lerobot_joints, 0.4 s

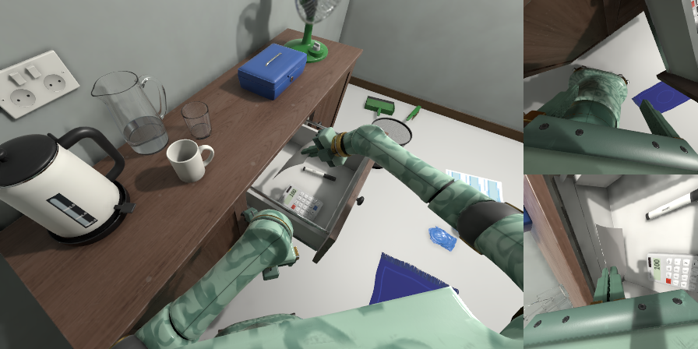R joints 38 39 -38 76 89 -52 64, 600 -247 186, 50 51 -70, -49 -50 -72, 2. L joints 18 -4 -59 103 64 -146 119, 281 -49 164, 0 0 -100, 0 -100 0, 110. Torso joints 293. Camera 155 -14 742, 57 -11 -82, -19 -98 0
{"right_j1.pos": 38.0, "right_j2.pos": 38.9, "right_j3.pos": -37.8, "right_j4.pos": 76.4, "right_j5.pos": 88.6, "right_j6.pos": -51.7, "right_j7.pos": 63.8, "right_grip.pos": 1, "left_j1.pos": 18.5, "left_j2.pos": -4.4, "left_j3.pos": -58.6, "left_j4.pos": 103.1, "left_j5.pos": 64.5, "left_j6.pos": -145.7, "left_j7.pos": 119.2, "left_grip.pos": 100, "t1.pos": 293.1}

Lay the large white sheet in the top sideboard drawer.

{"right_j1.pos": 44.5, "right_j2.pos": 30.6, "right_j3.pos": -43.1, "right_j4.pos": 62.9, "right_j5.pos": 82.1, "right_j6.pos": -55.8, "right_j7.pos": 66.8, "right_grip.pos": 0, "left_j1.pos": 18.5, "left_j2.pos": -4.5, "left_j3.pos": -58.6, "left_j4.pos": 103.1, "left_j5.pos": 64.4, "left_j6.pos": -145.8, "left_j7.pos": 119.2, "left_grip.pos": 100, "t1.pos": 293.1}
